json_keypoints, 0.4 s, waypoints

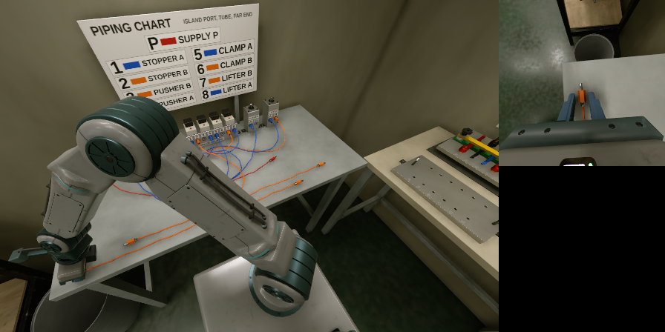R 314 518 15, 0 42 -91, 100 2 0, 24. Base. Head -24 49. Camera -6 118 638, 60 -27 -76, -41 -91 0
{"arm": {"points": [314.9, 468.2, 124.2, 292.1, 517.7, 15.1, 336.5, 518.5, 15.1]}, "base": [0.0, 0.0, 0.000], "head": [-0.421, 0.859]}

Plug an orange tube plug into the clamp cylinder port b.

{"arm": {"points": [315.6, 466.6, 130.1, 304.8, 516.3, 20.9, 325.3, 516.7, 21.0]}, "base": [-0.1, 0.0, 0.001]}
